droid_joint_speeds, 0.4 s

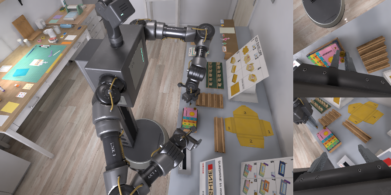R joints 57 64 -77 129 -38 -15 -105, 442 -207 168, 34 62 -71, 87 -49 -1, 98. L joints 87 6 -110 107 -71 -9 149, 421 54 98, 0 0 -100, 65 76 0, 16. Torso joints 808. Base. Camera 397 -610 1018, -24 57 -79, 96 24 -12

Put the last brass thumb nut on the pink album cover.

[0.00, 0.00, 0.00, 0.00, 0.00, 0.00, 0.01, 0.11, 0.02, -0.14, -0.07, -0.13, 0.10, 0.06, 0.26, 0.90, -0.001, 0.000, 0.000, 0.000]
